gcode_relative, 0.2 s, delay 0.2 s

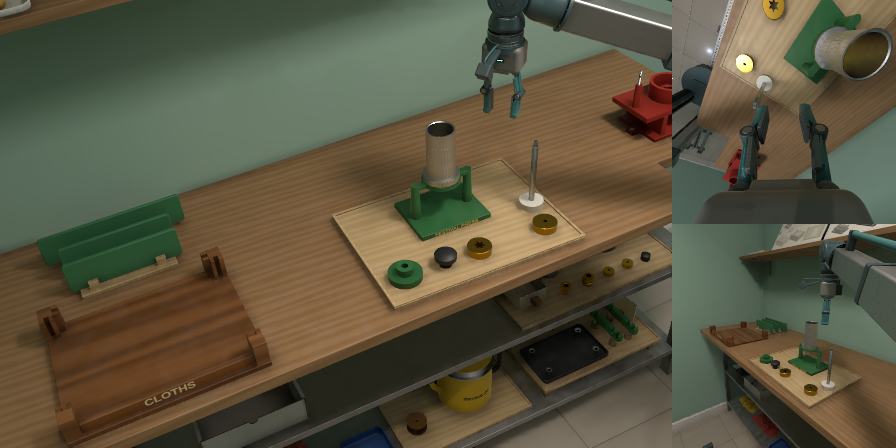R 690 -416 257, 1 0 -100, 59 -81 1, 40. Camera 1422 634 1035, -26 -73 -63, -91 41 -10

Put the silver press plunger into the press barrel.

G91 G1 X-12.0 Y5.4 Z-21.9 A0.2 B-0.1 C8.5 S39.6
